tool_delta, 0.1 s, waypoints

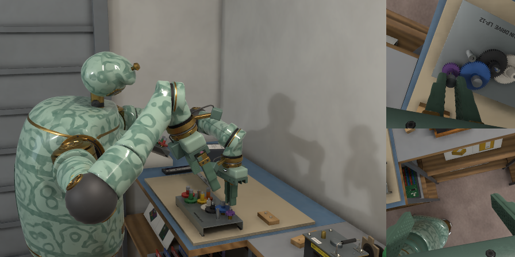R 29 364 1000, 39 91 14, 35 0 -94, 110. L 122 570 1342, 0 100 0, -51 0 86, 14. Base. Camera 680, 0 24 97, 100 0 0

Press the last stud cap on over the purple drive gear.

R500500500 L500501508500500499486 B500501500
